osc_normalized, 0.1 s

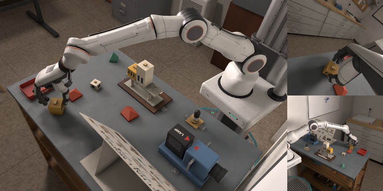R 823 -370 58, -1 1 -100, 76 -65 -1, 59, tips 21 27 176, 34 107 178, 9 108 178, -14 57 93, -30 55 84. Camera 964 373 849, -44 -52 -73, -80 60 6

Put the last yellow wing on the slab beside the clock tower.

[0.000, -0.001, -0.033, 0.000, 0.000, 0.000, 0.10, 0.000, 0.000, 0.000, 0.000, 0.000, 0.000, 0.000, 0.000, 0.000, 0.000, 0.000, 0.000, 0.000, 0.000, 0.000]
